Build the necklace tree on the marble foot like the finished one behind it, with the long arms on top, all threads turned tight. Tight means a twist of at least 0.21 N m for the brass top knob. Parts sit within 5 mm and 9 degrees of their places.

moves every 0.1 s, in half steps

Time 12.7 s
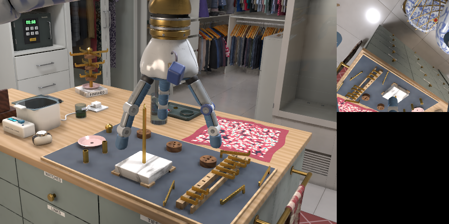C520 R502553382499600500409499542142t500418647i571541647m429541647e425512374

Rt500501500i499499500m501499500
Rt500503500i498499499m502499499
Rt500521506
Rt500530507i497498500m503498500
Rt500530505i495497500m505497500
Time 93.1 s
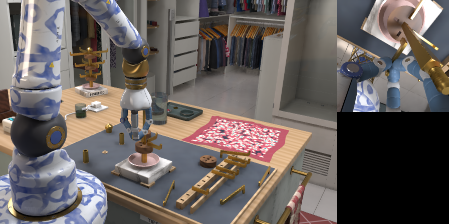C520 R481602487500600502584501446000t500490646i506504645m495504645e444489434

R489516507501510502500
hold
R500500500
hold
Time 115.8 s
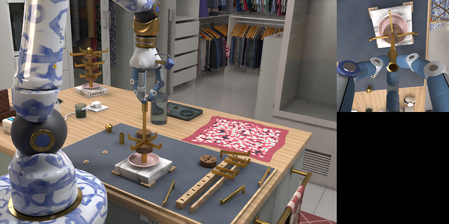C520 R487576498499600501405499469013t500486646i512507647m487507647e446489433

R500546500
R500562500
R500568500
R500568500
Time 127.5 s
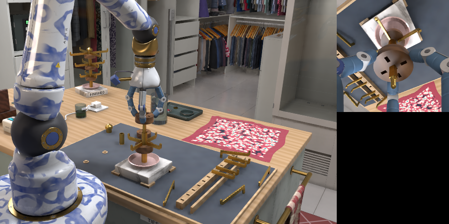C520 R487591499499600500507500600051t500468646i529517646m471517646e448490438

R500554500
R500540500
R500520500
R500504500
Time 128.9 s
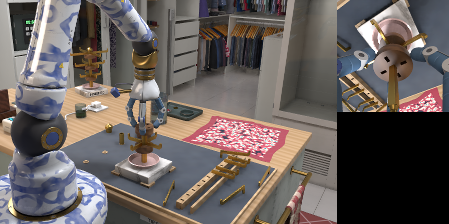C520 R487598499499600500507500600059t500463647i532519646m467519646e451491441

Ri503502500
hold
Rt500499500
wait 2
R500474500t500506500i495497500m505498500
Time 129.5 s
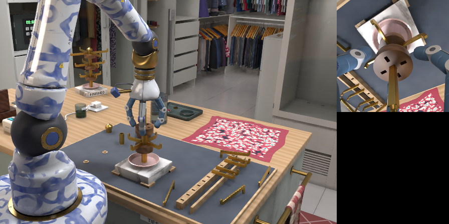C520 R487598499499600500507500600065t500459647i535520646m465520646e451491441

R501446498t500511500i491495500m510495500
R501424498t500512500i490494500m510494500
R504412499t500512500i490494500m510494500
R520418502500504500500t500512500i490494500m510494500
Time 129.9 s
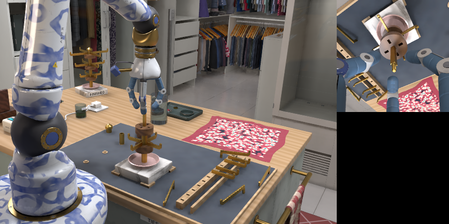C520 R488580499500600501507499600038t500474647i524514647m476514646e446489436

R544438505500508500500t500507500i490494500m510494500
R577486509500514500500t500506498i492496497m508496497
R601532510500520500500t500502500i499499500m501499500
R607560512498522499500t500502499i498499499m502499499
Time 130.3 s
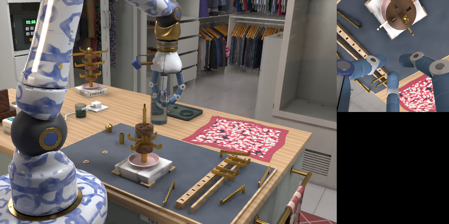C520 R506580500499600501519499598022t500481646i517510645m484510645e453491441

R605572511500522500500t500509496i488493494m512493494
R600576510500522500500t500501501i500500501m500500501
R600576510501522498500t500502499i498499499m502499499
R600576510501522496500t500509497i490494495m510494495
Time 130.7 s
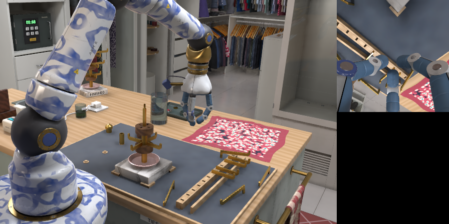C520 R528596503499600500535500594013t500485645i512507644m488507644e470500452

R600578510501524498500t500498501i503502502m497502502
R600578510501524498500
R598576509501522498500
R589572509501520496500
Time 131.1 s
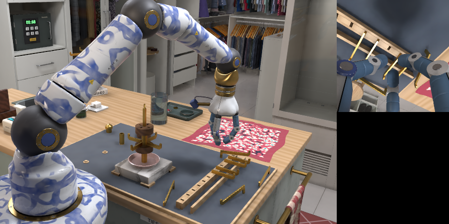C520 R549613504499600499551501586018t500483646i515509646m485509646e487516461

R577564507501518496500
R551552505501512498500
R525540501
R508522500
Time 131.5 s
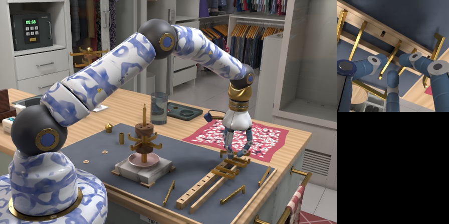C520 R558623505499600500556501583020t500482646i516509646m485509646e496528464

hold
hold
hold
R498512501
R498522501501498498500
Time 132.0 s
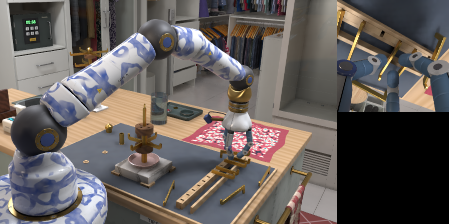C520 R558624506500600500556500583020t500482646i516509646m485509646e496529465

R499524502
R500522500
R500514500
hold
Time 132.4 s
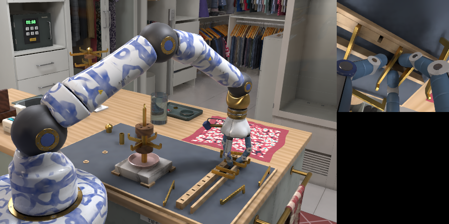C520 R558629506501600500556500583020t500482646i516509646m485509646e497530465

hold
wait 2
Rt500504500i496498500m504498500
hold
Rt500504500i496498500m504497500
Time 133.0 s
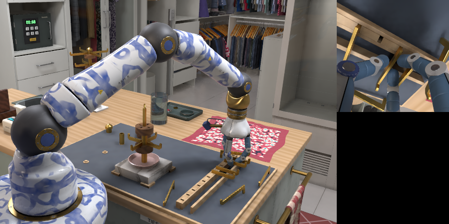C520 R558629506501600500556500583013t500486646i513508647m487508647e497530465

Rt500504500i496497500m504497500
Rt500504500i496497500m504497500
Rt500504500i496497500m504497500
Rt500499500i495497500m500500499
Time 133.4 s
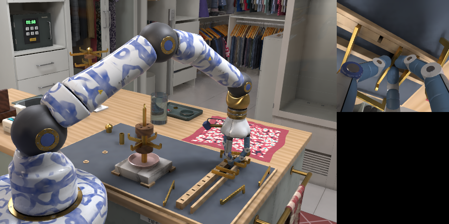C520 R558629506501600500556500583006t500488647i509506647m491506647e496530465

Ri495497500
Rt500502499i498498499m502499499
Rt500511495i489493492m513492494
Rt500520490i480487483m522487485
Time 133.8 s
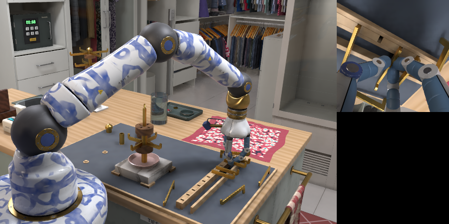C520 R558629506501600500556500583001t500489646i506504646m494504646e497530465

Rt500524485i474484476m527484478
Ri475484477
Ri475484478
hold
hold
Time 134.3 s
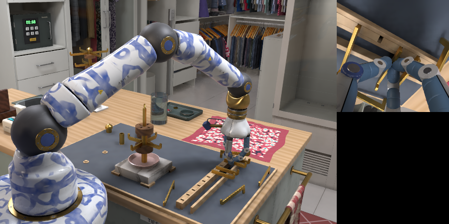C520 R558629506501600500556500583000t500490646i505504645m495504645e497530465

R500474500
R496450501500498500500
R471436499500482500500
R444432499498462499500t500522486
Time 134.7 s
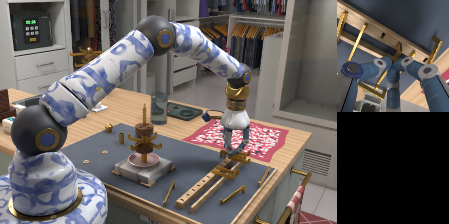C520 R555620506501600500551499586000t500490646i505504645m495504645e493524464

R418432502498444499500
R401436503498430499500
R394438503498426499500
R393438503496426499500
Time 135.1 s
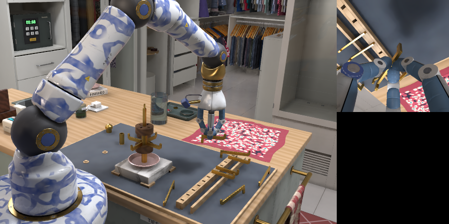C520 R535606506502600500505500600000t500490646i505504645m495504645e480508457

R393440503496426499500
R393440503496426499500
R393442503496426499500
R393446503496426501500
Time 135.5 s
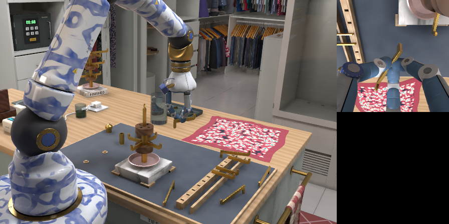C520 R512593507505600500451502587000t500490646i505504645m495504645e464496448

R397460502496432501500
R408478501496440501500
R437500502498460501500
R468516501498480501500
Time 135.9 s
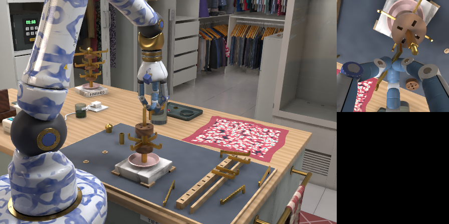C520 R493587507505600500419504559000t500490646i505504645m495504645e454492442

R489514501499492502500
hold
R498500499
hold
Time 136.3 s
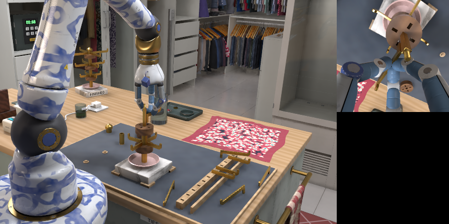C520 R492589507504600500417504556000t500490646i505504645m495504645e454492443

hold
R502502501
hold
R502506501
